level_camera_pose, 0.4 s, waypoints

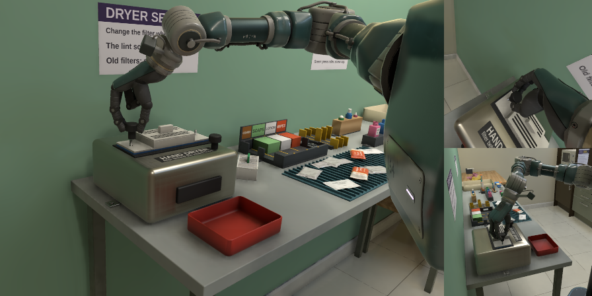R -174 202 753, 1 100 1, -95 0 32, 21, tips 13 26 124, 24 61 126, 6 63 126, -10 43 56, -22 42 51. Base. Camera 372, 2 30 95, 100 -8 0
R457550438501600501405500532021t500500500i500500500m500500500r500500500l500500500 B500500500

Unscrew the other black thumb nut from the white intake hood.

R465549431500600501413500549005t501513497i499494498m500492497
